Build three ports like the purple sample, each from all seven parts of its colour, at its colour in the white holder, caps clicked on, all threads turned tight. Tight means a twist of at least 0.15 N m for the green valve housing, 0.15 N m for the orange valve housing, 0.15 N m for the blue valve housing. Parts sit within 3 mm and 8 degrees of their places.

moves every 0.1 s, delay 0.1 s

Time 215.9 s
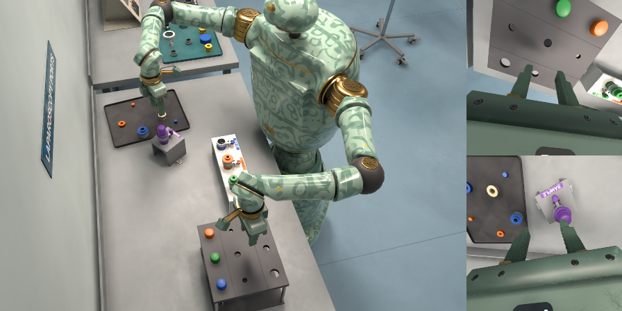C549 R424766533502600500562499422051e433709603 L509756400500600500459500591039e580707416

R456530530500490501500
R456530529500490501500
R456530529500490501500
R456531529500490501500
R457532528500491501500
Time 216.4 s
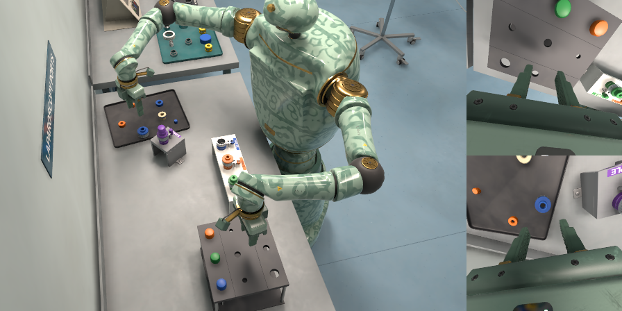C549 R399784549502600500576499436051e435716611 L509756400500600500459500591039e580707416

R460535526499491501500
R464538523500492501500
R476535515500494501500
R487529507
R495516502500499501500
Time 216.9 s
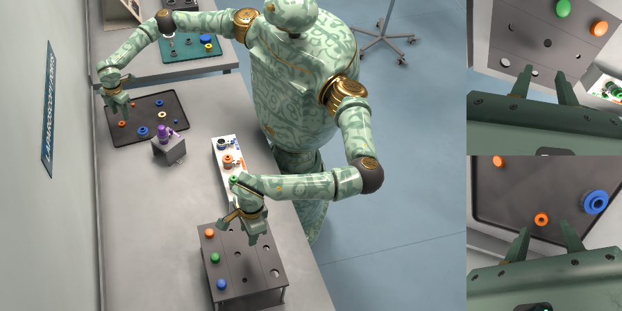C549 R385801558502600500583498444051e434724606 L509756400500600500459500591039e580707416

R499505500500499501500
hold
hold
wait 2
R501499499
hold
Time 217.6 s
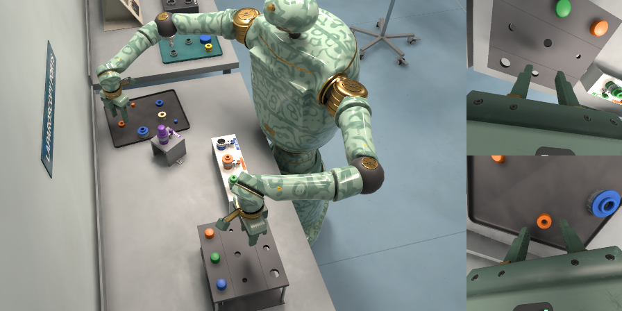C549 R385802558501600500584499445051e434725606 L509756400500600500459500591039e580707416

hold
hold
R500507500500500500490
R500515500
R500517500
R500515501
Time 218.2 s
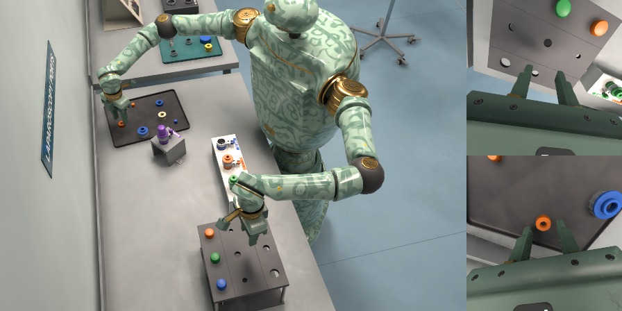C549 R385807558501600500584499445041e434728604 L509756400500600500459500591039e580707416

R500509501
hold
hold
hold
R500499500500500500460
R500499500500500500460
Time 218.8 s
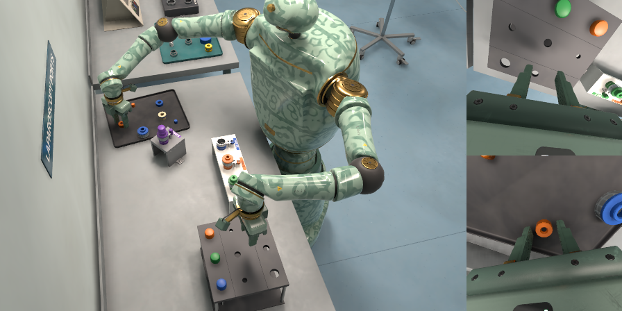C549 R385810558501600500584499445041e434729604 L509756400500600500459500591039e580707416

R501500500500500500472
hold
R502492500
R503478499
R510466494500498500500
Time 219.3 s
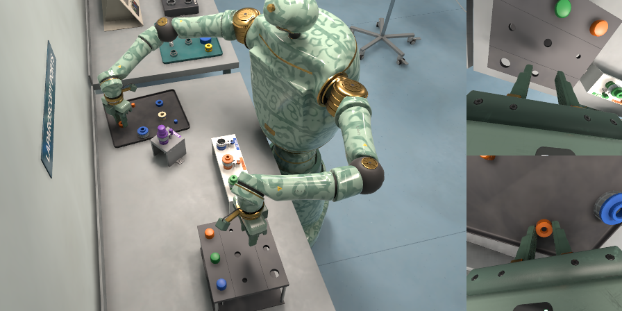C549 R386807558501600500584499445027e434727605 L509756400500600500459500591039e580707416

R522458486500496500500
R533457480500495500500
R539461476500495499500
R541465473500495499500
R543468472500495499500
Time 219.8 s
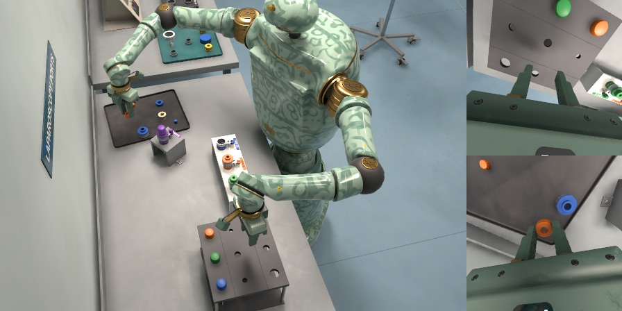C549 R401786548500600500587500452027e435717610 L509756400500600500459500591039e580707416

R545468471500495499500
R544468471501494499500
R544469472501494499500
R545469471500494500500
R544469471500494500500
